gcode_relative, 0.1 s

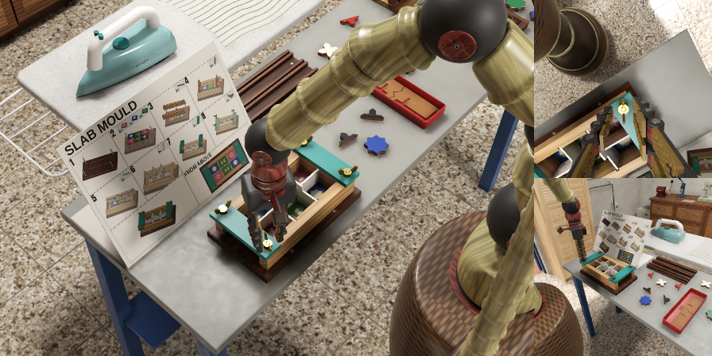R 424 201 961, 0 1 -100, 50 87 0, 32. Base. Camera -156 816 2207, 43 -45 -78, -73 -69 0

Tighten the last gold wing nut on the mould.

G91 G1 X0.8 Y-0.3 Z-5.7
